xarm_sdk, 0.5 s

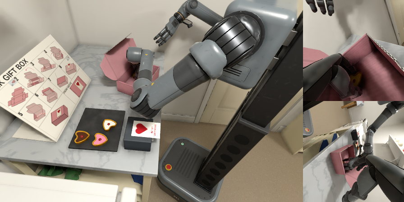R 496 -205 190, 64 22 -74, -34 94 -1, 83, tips 16 -3 124, 28 97 125, 6 97 125, -17 97 121. L 530 -19 23, 14 4 -99, -35 94 -1, 40, tips 16 -11 123, 25 -60 125, 6 -75 125, -13 -41 60. Base. Camera 33 660 646, 35 -61 -71, -84 -55 6
right.set_servo_cartesian([496.4, -205.5, 190.3, -179.4, 42.3, -160.0])
right.set_gripper_position(739)
right.move_thumb(16.2, -3.2, 123.7)
right.move_index(28.1, 96.6, 124.8)
right.move_middle(5.6, 96.9, 124.5)
right.move_ring(-17.1, 96.8, 121.2)
left.set_servo_cartesian([530.1, -18.6, 22.7, -179.7, 8.2, -159.8])
left.set_gripper_position(353)
left.move_thumb(16.2, -11.3, 123.3)
left.move_index(24.7, -60.1, 125.3)
left.move_middle(5.6, -75.2, 124.7)
left.move_ring(-13.3, -41.2, 60.4)
base.move(0.0, 0.0, 0.0)

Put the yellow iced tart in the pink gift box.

right.set_servo_cartesian([496.4, -205.4, 190.4, -179.4, 42.3, -160.0])
right.set_gripper_position(738)
right.move_thumb(16.4, -3.0, 123.7)
right.move_index(28.2, 96.3, 124.8)
right.move_middle(5.6, 96.7, 124.5)
right.move_ring(-17.2, 96.3, 121.1)
left.set_servo_cartesian([530.3, -18.7, 23.7, -179.7, 8.2, -159.7])
left.set_gripper_position(437)
left.move_thumb(16.4, -6.1, 123.3)
left.move_index(25.3, -67.7, 125.4)
left.move_middle(5.6, -82.1, 124.9)
left.move_ring(-13.3, -40.8, 61.4)
